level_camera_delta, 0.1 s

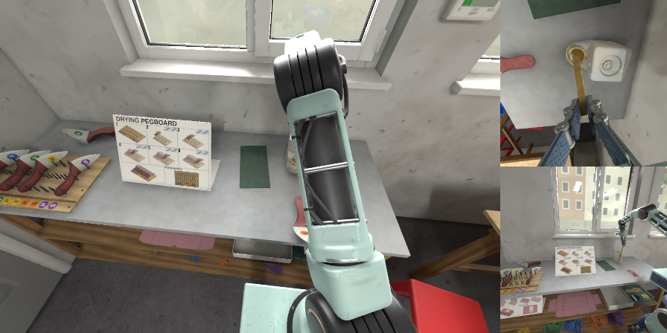R 246 492 652, 31 95 3, -10 0 99, 13. Base. Head 6 49. Camera 762, 0 75 66, 100 0 0

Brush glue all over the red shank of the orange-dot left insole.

R507499485501501509496 E499500
